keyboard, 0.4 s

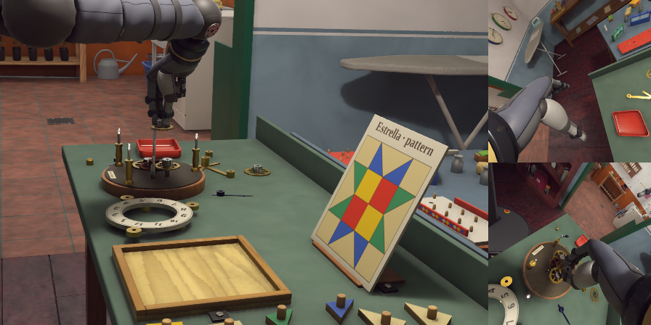R -137 287 1258, 0 100 0, -53 0 85, 10, tips 15 33 124, 24 58 126, 6 59 126, -10 42 56, -22 42 51. L -175 120 1622, 0 100 0, -83 0 -56, 96, tips 15 12 123, 21 -106 124, 4 -106 125, -13 -107 122, -28 -104 102. Base. Camera 1230, 1 28 96, 100 -5 0

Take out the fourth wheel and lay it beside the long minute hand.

R> d70 f40 w20 e31 x10 thumb 0 3 -1 index -1 -1 -1 middle 0 -1 0 ring 0 1 -1
